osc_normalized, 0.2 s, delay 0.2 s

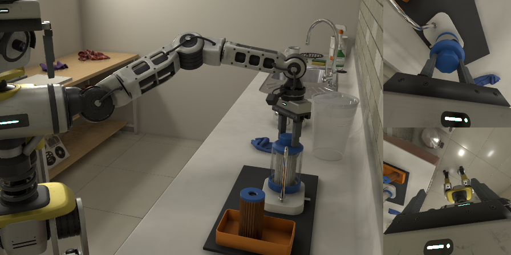R 337 53 477, 0 0 -100, 0 -100 0, 110. L 179 735 195, 1 0 -100, -100 -9 -1, 48. Base. Camera 1099 90 647, -87 33 -36, 36 93 0

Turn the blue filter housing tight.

[0.000, 0.000, 0.000, 0.000, 0.000, 0.000, -1.00, 0.001, 0.002, -0.002, 0.006, 0.013, -0.654, 0.32, 0.000, 0.000, 0.000]
